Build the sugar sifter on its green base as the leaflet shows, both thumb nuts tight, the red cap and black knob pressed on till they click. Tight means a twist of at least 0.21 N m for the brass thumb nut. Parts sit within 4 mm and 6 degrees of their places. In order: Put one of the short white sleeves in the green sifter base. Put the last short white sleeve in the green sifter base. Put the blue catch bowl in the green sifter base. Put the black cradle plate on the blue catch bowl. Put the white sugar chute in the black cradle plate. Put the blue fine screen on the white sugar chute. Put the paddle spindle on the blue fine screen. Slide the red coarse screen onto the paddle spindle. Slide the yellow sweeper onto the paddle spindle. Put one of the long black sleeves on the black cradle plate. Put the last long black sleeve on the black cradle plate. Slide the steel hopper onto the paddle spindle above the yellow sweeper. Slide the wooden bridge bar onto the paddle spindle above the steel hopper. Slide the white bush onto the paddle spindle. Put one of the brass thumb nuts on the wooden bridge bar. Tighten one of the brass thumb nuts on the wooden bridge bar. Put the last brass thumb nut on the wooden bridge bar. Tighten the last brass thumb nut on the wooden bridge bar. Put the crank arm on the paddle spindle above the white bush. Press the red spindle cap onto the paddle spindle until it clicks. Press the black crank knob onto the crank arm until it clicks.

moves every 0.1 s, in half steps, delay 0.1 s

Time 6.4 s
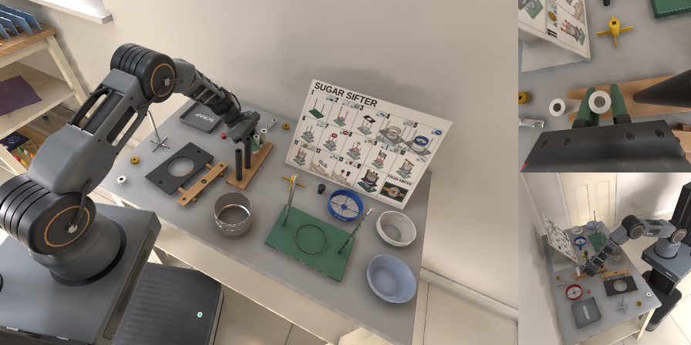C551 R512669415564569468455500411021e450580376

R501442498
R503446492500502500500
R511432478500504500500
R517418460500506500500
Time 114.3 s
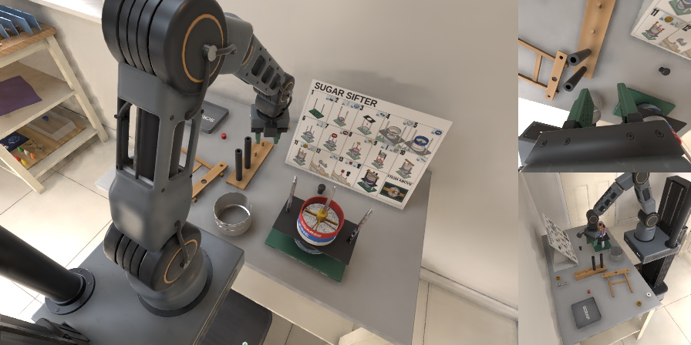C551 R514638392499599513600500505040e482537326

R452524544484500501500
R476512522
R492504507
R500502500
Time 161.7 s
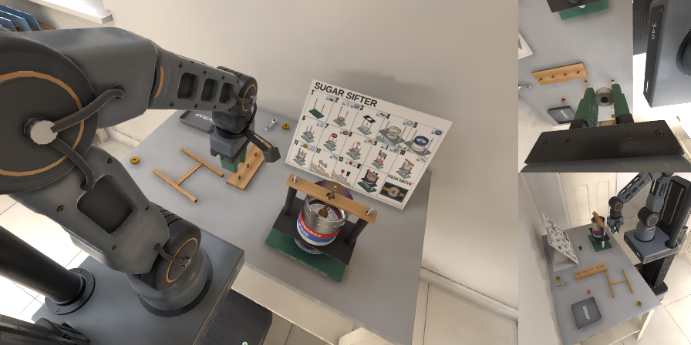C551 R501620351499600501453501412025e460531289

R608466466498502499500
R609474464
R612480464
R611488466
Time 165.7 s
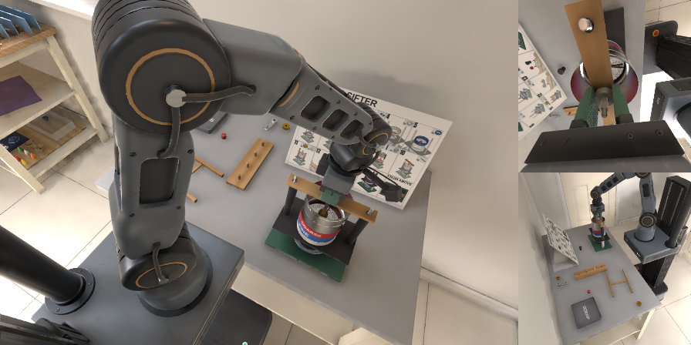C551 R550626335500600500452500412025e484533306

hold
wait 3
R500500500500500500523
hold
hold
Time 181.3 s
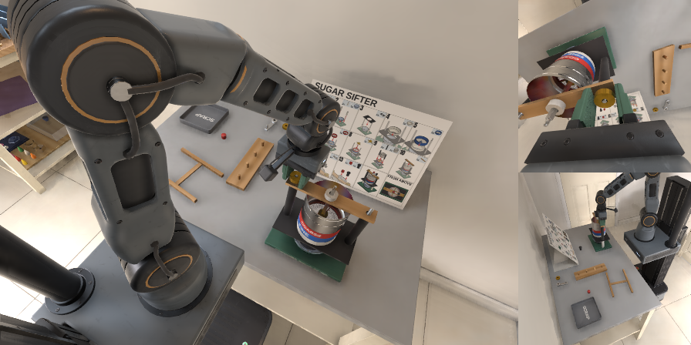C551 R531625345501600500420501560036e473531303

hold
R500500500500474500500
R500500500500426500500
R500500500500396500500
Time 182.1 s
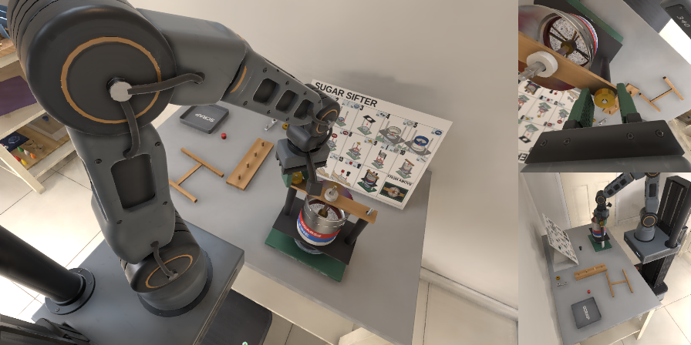C551 R531625345501600500407501463038e473531303

R500500500500386500500
R500500500500386500500
R500500500498386499500
R500500500498388499500
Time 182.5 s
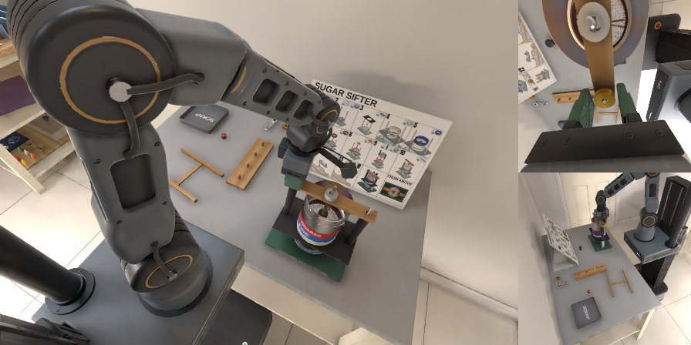C551 R531625345501600501480501402038e473531303

R500500500500386500500
R500500500500386500500
R500500500498386499500
R500500500498386499500
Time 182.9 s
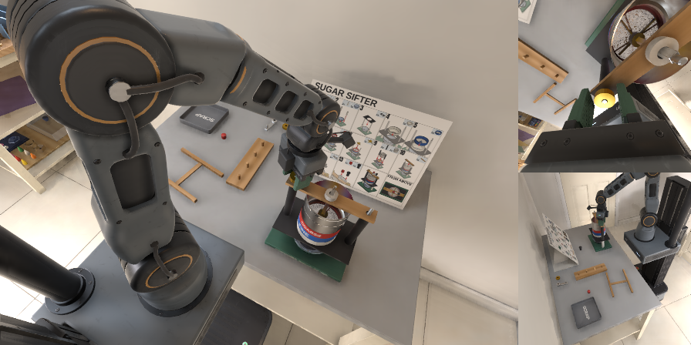C551 R531625345501600501553500415038e473531303

R500500500498386499500
R501500498498386499500
R500500500500386500500
R500500500500386500500
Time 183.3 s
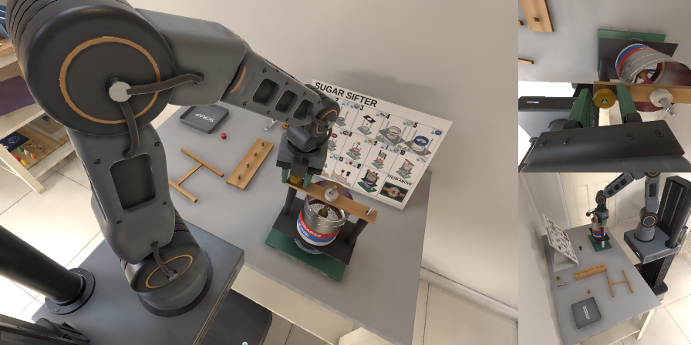C551 R531625345501600501599499487038e473531303

R502500501498386499500
R500500500498388499500
R500500500498388499500
R500500500500386500500
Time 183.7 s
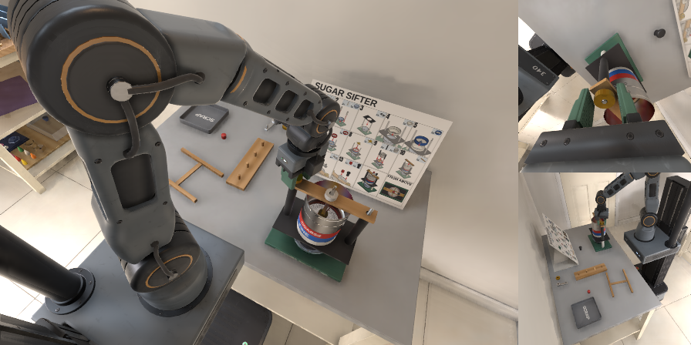C551 R531625345501600501574499567038e473531303

R500500500500386500500
R500500500498386499500
R500498500498386499500
R500498500500414500500
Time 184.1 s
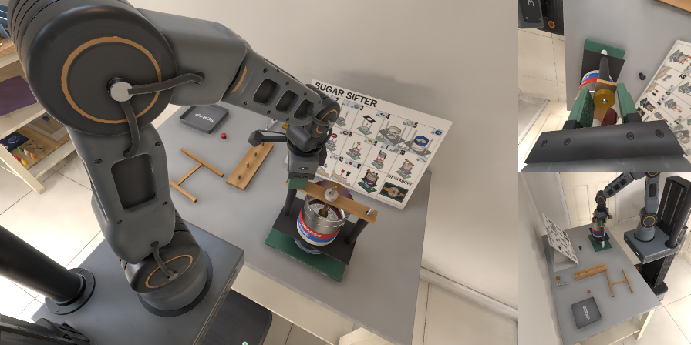C551 R531625345501600500485500599038e473531303

R500500500500458500500
hold
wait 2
R500500500500500500462
hold
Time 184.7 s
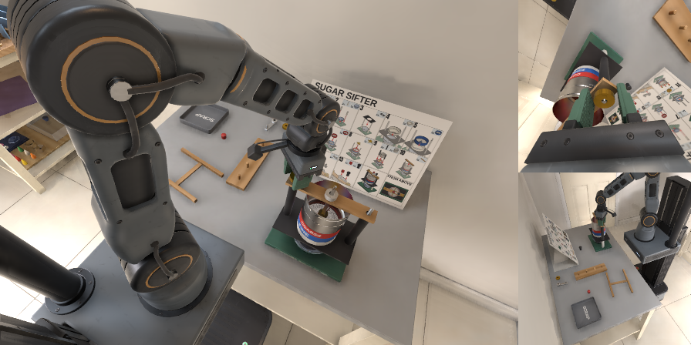C551 R531625345501600501467500594038e473531303

hold
hold
hold
hold
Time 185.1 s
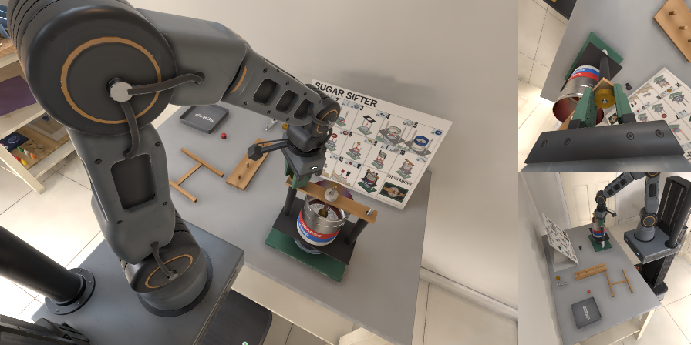C551 R531625345501600501466500594029e473531303

R500500500500528500500
R500500500500574500500
R500500500502604501500
R500500500502612501500
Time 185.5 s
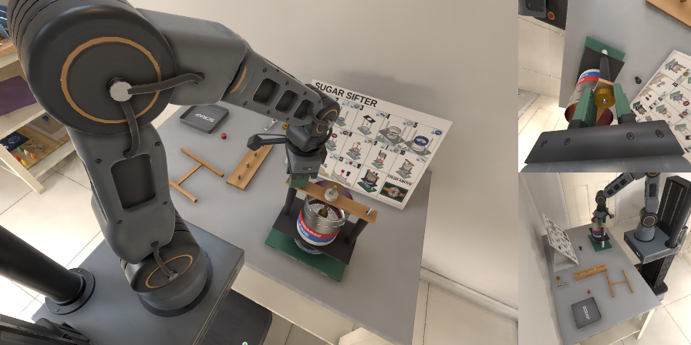C551 R531625345501600500503500600029e473531303

R500500500502614501500
R500500500502614501500
R500500500502614501500
R500500500501614498500
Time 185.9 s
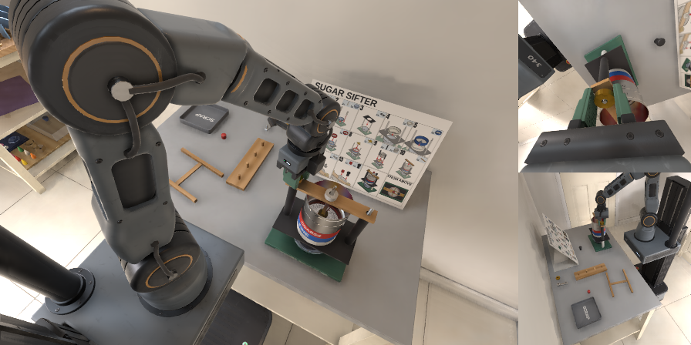C551 R531625345501600500579499562029e473531303

R500500500501612498500
R500500500503612500500
R500500500503614500500
R500500500500614500500
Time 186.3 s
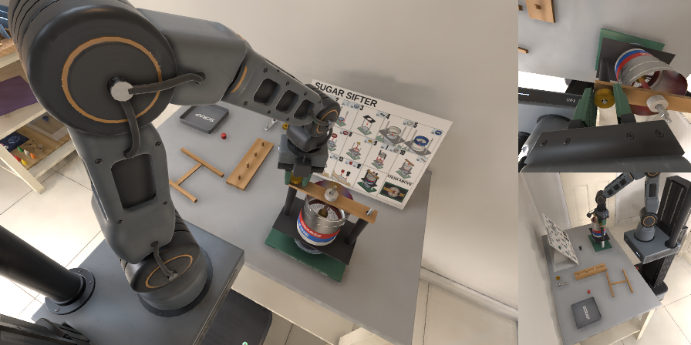C551 R531625345501600501598499479029e473531303

R500500500500614500500
R500500500502612501500
R500500500502614501500
R500500500502614501500
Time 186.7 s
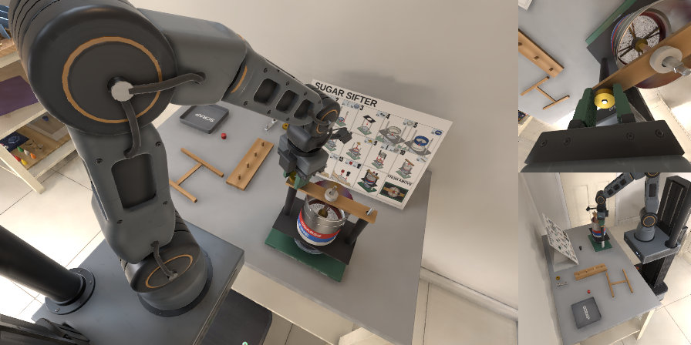C551 R531625345501600500547500411029e473531303

R500500500502614501500
R500500500503612500500
R500500500503612500500
R500500500503614500500
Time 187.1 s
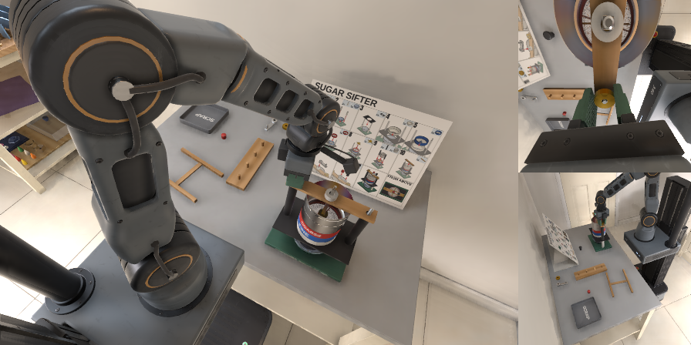C551 R531625345501600500452500412029e473531303

R500500500503614500500
R500500500503614500500
R500500500501614498500
R500500500501614498500
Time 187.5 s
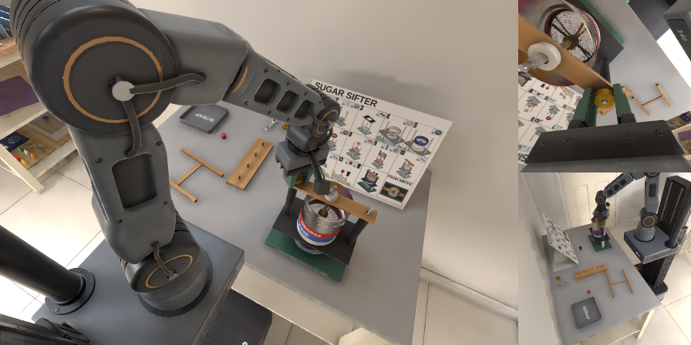C551 R531625345501600500402501481029e473531303

R500500500501614498500
R500500500501614498500
R500500500501586498500
R500500500500540500500
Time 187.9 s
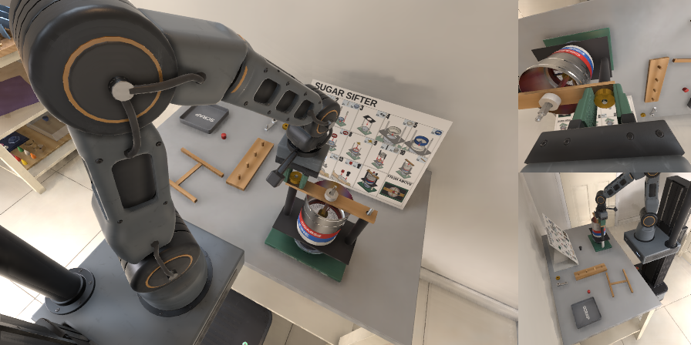C551 R531625345501600500418501557029e473531303

R500500500500510500500
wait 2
R500500500500500500510
R500500500500500500509
hold
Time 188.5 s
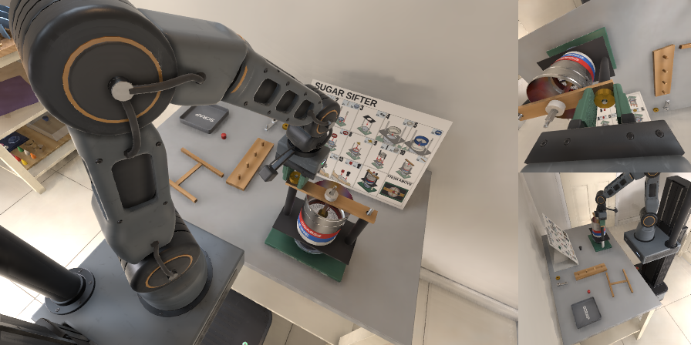C551 R531625345501600500420500560029e473531303

hold
hold
hold
R500500500500474500500
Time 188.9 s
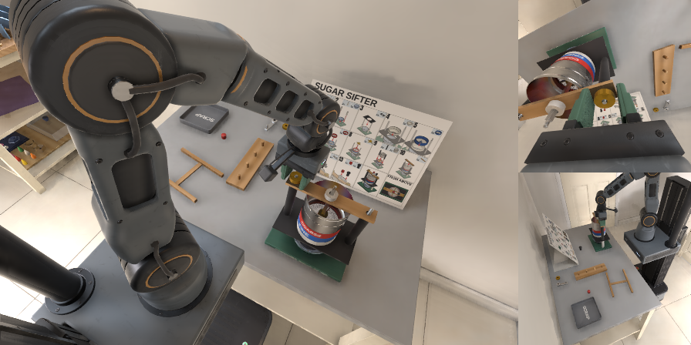C551 R531625345501600500420500560038e473531303

R500500500500426500500
R500500500500396500500
R500500500500388500500
R500500500500386500500
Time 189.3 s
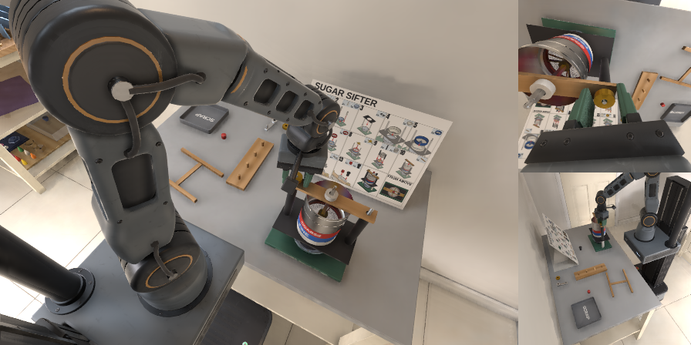C551 R531625345501600501400501495038e473531303

R500500500498386499500
R500500500498386499500
R500500500500386500500
R500500500500386500500
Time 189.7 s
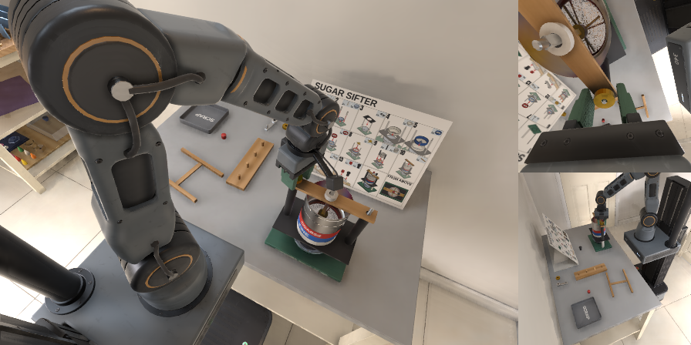C551 R531625345501600500440501420038e473531303

R500500500500386500500
R500500500500386500500
R500500500498386499500
R500500500498386499500
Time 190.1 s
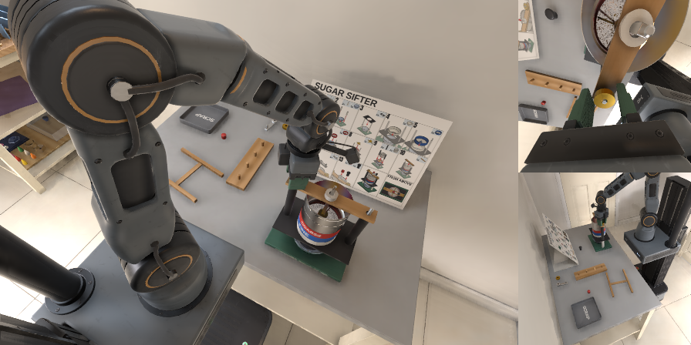C551 R531626345501600501512501401038e473531303

R500500500500386500500
R503500500500386500500
R502500501498386499500
R500500500498388499500
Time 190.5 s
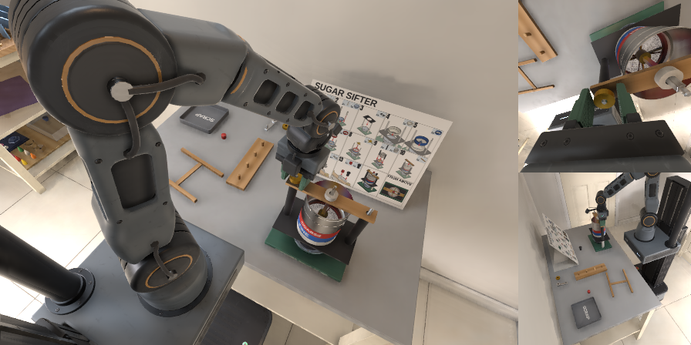C551 R531626345501600501590499456038e473531303

R500500500498388499500
R500498500500386500500
R500498500500386500500
R500500500498386499500
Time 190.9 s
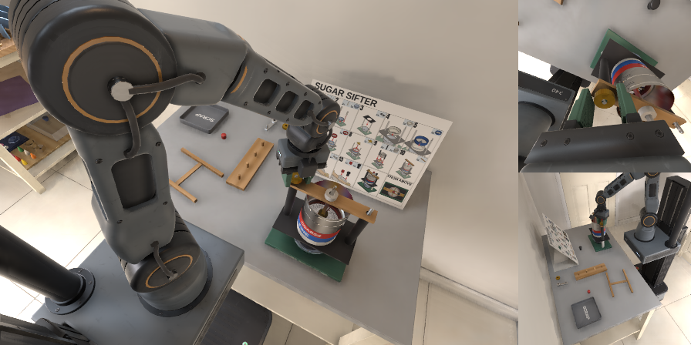C551 R531625345501600501595499531038e473531303

R500500500498388499500
R500500500500388500500
R500500500500386500500
R500500500498386499500
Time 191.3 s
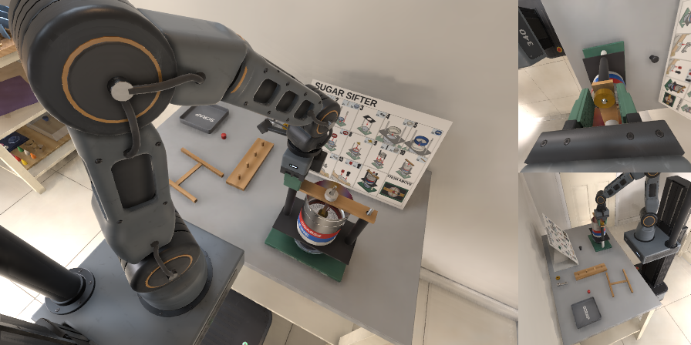C551 R531625345501600501537499593038e473531303

R500500500498388499500
R500500500500412500500
R500500500500458500500
hold
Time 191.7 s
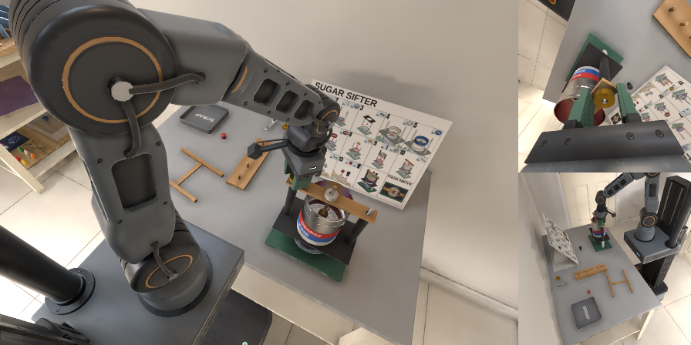C551 R531625345501600501467500594038e473531303

hold
R500500500500500500462
hold
hold
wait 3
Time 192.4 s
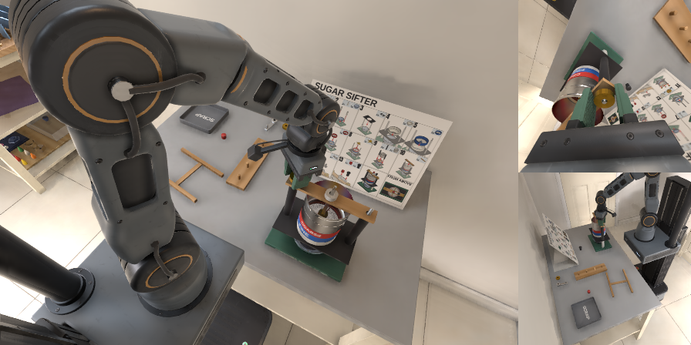C551 R531625345501600500466500594029e473531303

R500500500500510500500
R500500500500550500500
R500500500502592501500
R500500500502610501500
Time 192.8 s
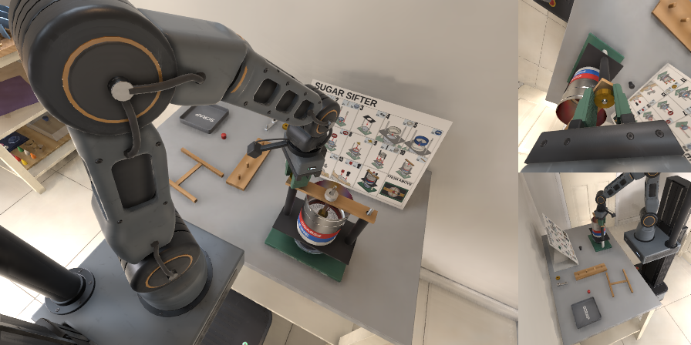C551 R531625345501600500482500598028e473531303

R500500500500614500500
R500500500500614500500
R500500500500614500500
R500500500502614501500
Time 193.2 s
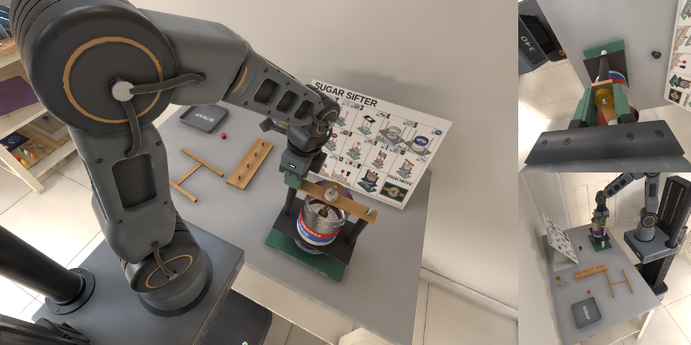C551 R531625345501600500571499570028e473531303

R500500500503614500500
R500500500500614500500
R500500500500614500500
R500500500500614500500
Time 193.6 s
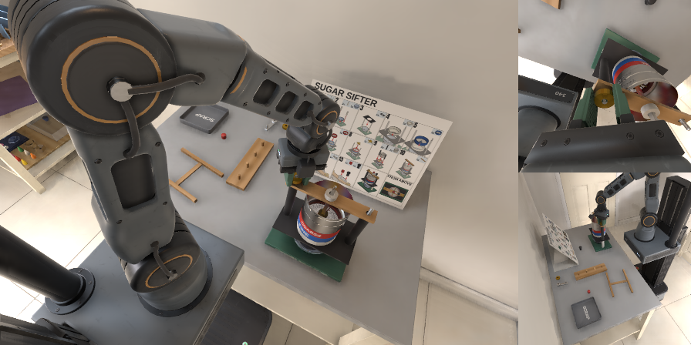C551 R531626345501600501600499490027e473531303

R500500500502614501500
R500500500502614501500
R500500500502614501500
R500500500502614501500
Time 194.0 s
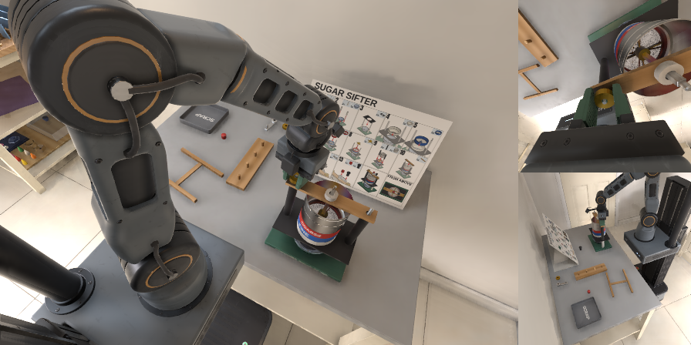C551 R531626345501600500565499424027e473531303

R500500500502614501500
R500500500503614500500
R500500500503614500500
R500500500503614500500
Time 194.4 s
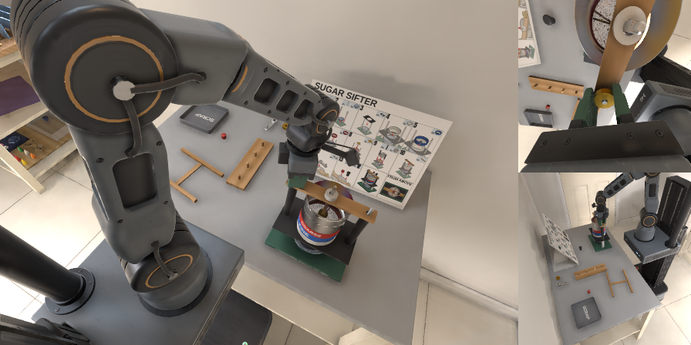C551 R531626345501600500483500401027e473531303

R500500500503614500500
R500500500503614500500
R500500500503614500500
R500500500503614500500
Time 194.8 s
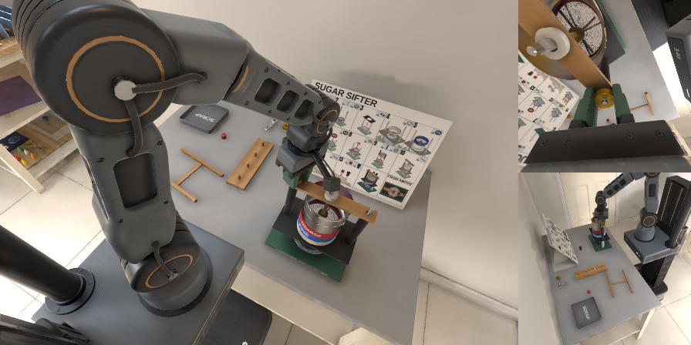C551 R531626345501600500408500460027e474531303

R500500500501614498500
R500500500501614498500
R500500500501606498500
R500500500501566498500
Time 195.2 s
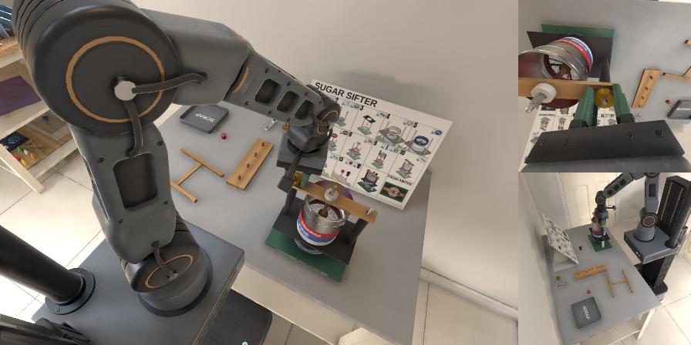C551 R531626345501600500410500544027e474531303

hold
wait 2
R500500500500500500511
hold
hold
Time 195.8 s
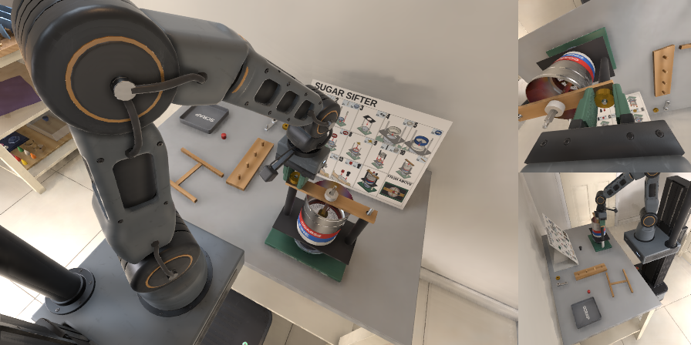C551 R531626345501600500420500560027e474531303

hold
hold
hold
R500500500501474498500
